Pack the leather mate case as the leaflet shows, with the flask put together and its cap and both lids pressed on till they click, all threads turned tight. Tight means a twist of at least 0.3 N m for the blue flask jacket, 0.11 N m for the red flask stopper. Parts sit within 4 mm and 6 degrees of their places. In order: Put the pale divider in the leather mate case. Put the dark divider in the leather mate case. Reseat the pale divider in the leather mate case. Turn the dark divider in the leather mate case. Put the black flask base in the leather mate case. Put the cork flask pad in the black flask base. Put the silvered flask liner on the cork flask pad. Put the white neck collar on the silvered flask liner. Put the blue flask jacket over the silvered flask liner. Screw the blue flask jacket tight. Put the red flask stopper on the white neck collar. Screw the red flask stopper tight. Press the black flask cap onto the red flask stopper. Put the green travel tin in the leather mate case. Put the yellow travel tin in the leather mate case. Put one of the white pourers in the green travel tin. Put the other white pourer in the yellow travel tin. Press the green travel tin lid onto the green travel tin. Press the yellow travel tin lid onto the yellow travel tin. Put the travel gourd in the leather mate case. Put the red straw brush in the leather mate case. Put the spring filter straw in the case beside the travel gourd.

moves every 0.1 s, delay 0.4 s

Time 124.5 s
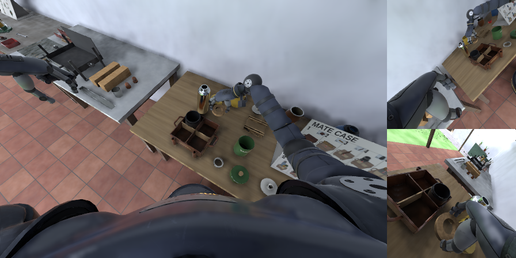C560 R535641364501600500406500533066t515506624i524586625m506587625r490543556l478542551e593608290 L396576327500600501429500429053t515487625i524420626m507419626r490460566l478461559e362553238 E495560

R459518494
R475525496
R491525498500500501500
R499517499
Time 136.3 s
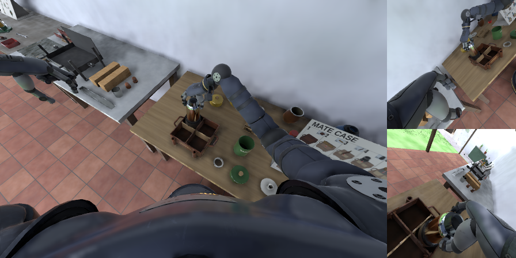C560 R501627359500600501405500532071t516504624i524590625m506589625r490542556l478542551e575607300 L396576327500600501429500429053t515487625i524420626m507419626r490460566l478461559e362553238 E495560

Rt499498500r500499506l501497504
Rl501498504
Rr500499505l501499504
Rr500500502
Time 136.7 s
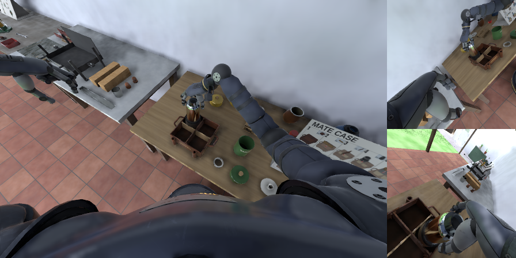C560 R501627359500600501405500532086t516496624i524598626m506597625r490541558l478541552e575607300 L396576327500600501429500429053t515487625i524420626m507419626r490460566l478461559e362553238 E495560

Rr500500501l500500502
Rr500500501
hold
R500494500
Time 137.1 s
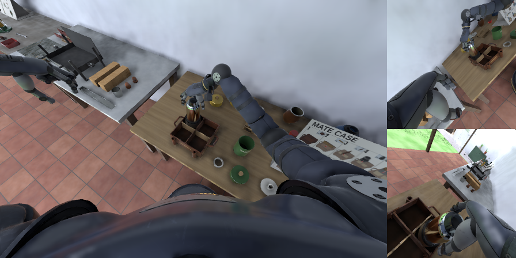C560 R501627359500600501405500532090t515494624i524599625m506599625r490540565l479539558e575607300 L396576327500600501429500429053t515487625i524420626m507419626r490460566l478461559e362553238 E495560

R500481500
R500468500t500509500i500491500m500492500
R500461499t500512500i500488500m500488500
R504462492t500503500i500499500m501500500
R512469480t500508500i500497500m500496499r500500499l501500499
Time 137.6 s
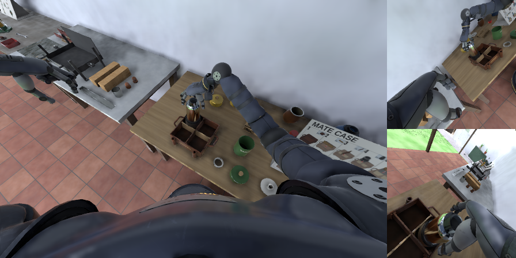C560 R501623359500600501405500532090t515494624i524600625m506599625r490540566l478539560e575606301 L396576327500600501429500429053t515487625i524420626m507419626r490460566l478461559e362553238 E495560

R519485468t500503500i500496500m500496500r500500499l501500500
R523507460i500496500m500495500r500501500
R524523457t500503500i500499500m500498500r500500501e527521466
R524528458499501500500t501513499i500495500m500494499r500500498l500501498
